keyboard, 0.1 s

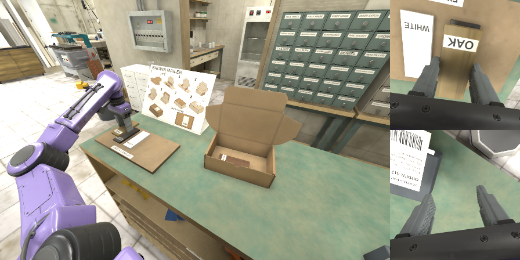R 348 321 61, 0 100 0, -98 0 -17, 66. L -328 398 572, -1 100 1, -85 -1 52, 47. Base. Head 35 36. Camera 467, 0 59 81, 100 0 0

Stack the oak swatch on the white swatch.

L> d13 f2 s8 x5
